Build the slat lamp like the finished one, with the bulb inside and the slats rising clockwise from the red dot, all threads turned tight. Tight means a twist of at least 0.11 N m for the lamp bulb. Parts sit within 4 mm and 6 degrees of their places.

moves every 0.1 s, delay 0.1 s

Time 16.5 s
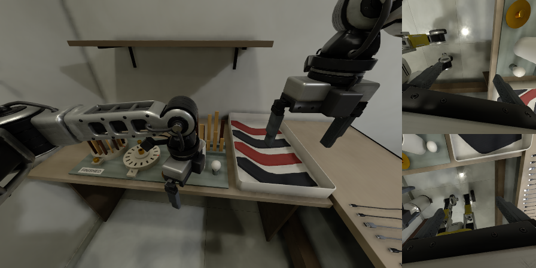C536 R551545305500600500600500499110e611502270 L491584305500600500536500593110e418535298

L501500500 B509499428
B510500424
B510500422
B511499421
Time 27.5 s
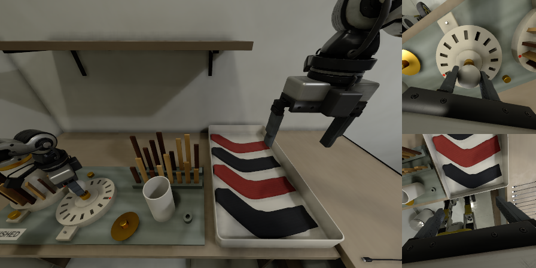C536 R551545306500600500600500499110e612502269 L390611319500600500432500573043e374539251

L500501500500556500500
L500501500500556500500
L500501500500556500500
L500500500500556500500e500497502
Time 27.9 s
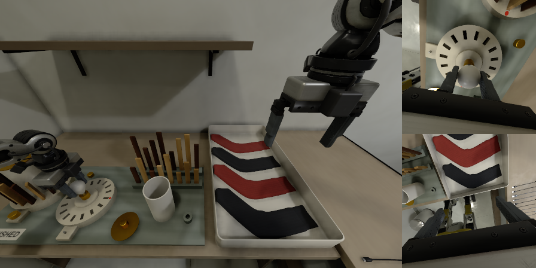C536 R551545306500600500600500499110e612502269 L390611319500600500507500600043e374539251

L500500500500556500500
L500500500500556500500
L500500500500555500500
L500500500500553500500
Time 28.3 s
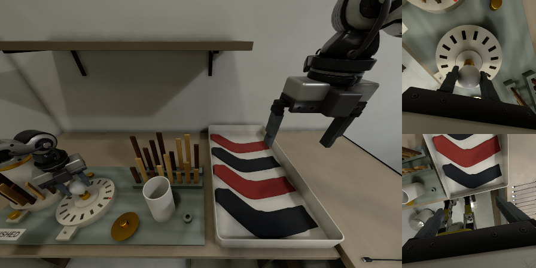C536 R551545306500600500600500499110e612502269 L390611319500600500578500563043e374539251

L500500500500543500500
L500500500500531500500
L500500500500516500500
hold
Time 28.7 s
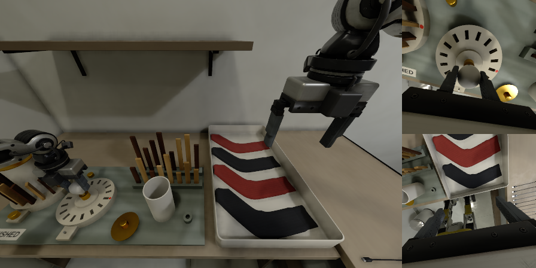C536 R551545306500600500600500499110e612502269 L390611319500600500600500505043e374539251

hold
L500500500500500500511
hold
hold
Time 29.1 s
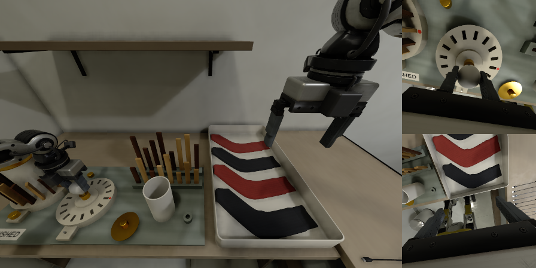C536 R551545306500600500600500499110e612502269 L390611319500600500600500500043e374539251

hold
L500500500500498500500
L500500500500486500500
L500500500500471500500
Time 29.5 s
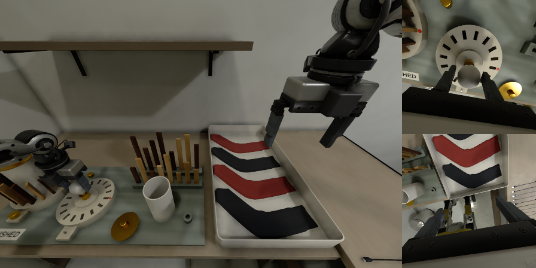C536 R551545306500600500600500499110e612502269 L390611319500600500600500504054e374539251

L500500500500458500500
L500500500500449500500
L500500499500446500500
L500500499500445500500
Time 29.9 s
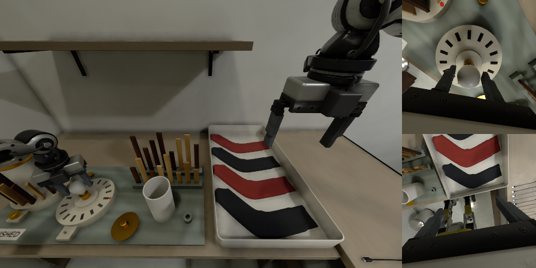C536 R551545306500600500600500499110e612502269 L390611319500600500578500563054e374539251

L500500500500445500500e500498502
L500500501500445500500
L500500501500445500500
L500500499500445500500
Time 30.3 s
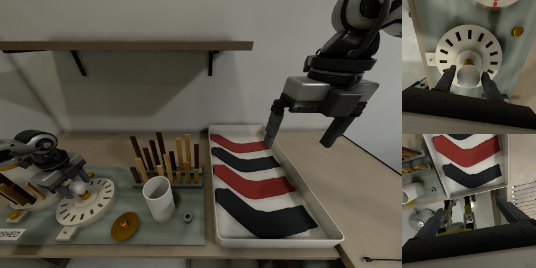C536 R551545306500600500600500499110e612502269 L390611319500600500509500600054e374539251

L500500500500445500500
L500500500500445500500
L500500500500445500500
L500500500500445500500
